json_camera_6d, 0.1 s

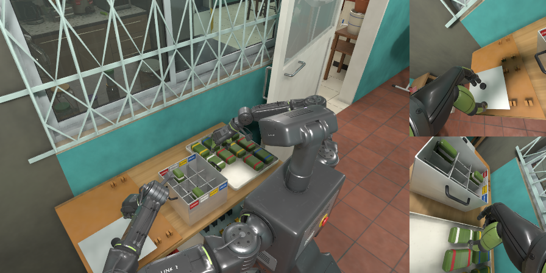R 76 62 1421, -5 62 79, -95 21 -22, 38, tips 15 10 125, 15 83 125, 6 43 74, -10 40 66, -21 39 59. L -234 284 1043, -1 78 63, 88 30 -36, 50, tips 15 -14 124, 24 -79 125, 7 -79 125, -10 -40 66, -22 -39 60. Base. Camera 1089, -1 -78 -62
{"right": {"position": [0.076, 0.062, 1.421], "rotation": [0.300, 0.760, -0.577, -0.953, 0.207, -0.223], "gripper": 0.038, "thumb": [0.015, 0.010, 0.125], "index": [0.015, 0.083, 0.125], "middle": [0.006, 0.043, 0.074], "ring": [-0.010, 0.040, 0.066], "little": [-0.021, 0.039, 0.059]}, "left": {"position": [-0.234, 0.284, 1.043], "rotation": [0.466, -0.554, 0.690, 0.885, 0.298, -0.359], "gripper": 0.050, "thumb": [0.015, -0.014, 0.124], "index": [0.024, -0.079, 0.125], "middle": [0.007, -0.079, 0.125], "ring": [-0.010, -0.040, 0.066], "little": [-0.022, -0.039, 0.060]}, "base": [0.000, 0.000, 0.000]}

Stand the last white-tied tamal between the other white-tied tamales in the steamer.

{"right": {"position": [0.079, 0.086, 1.449], "rotation": [0.445, 0.735, -0.511, -0.890, 0.298, -0.346], "gripper": 0.038, "thumb": [0.015, 0.010, 0.124], "index": [0.015, 0.083, 0.125], "middle": [0.006, 0.043, 0.074], "ring": [-0.010, 0.040, 0.066], "little": [-0.021, 0.039, 0.059]}, "left": {"position": [-0.234, 0.284, 1.043], "rotation": [0.466, -0.555, 0.689, 0.885, 0.298, -0.358], "gripper": 0.050, "thumb": [0.015, -0.014, 0.124], "index": [0.024, -0.079, 0.125], "middle": [0.007, -0.079, 0.125], "ring": [-0.010, -0.040, 0.066], "little": [-0.021, -0.039, 0.059]}, "base": [0.000, 0.000, 0.000]}
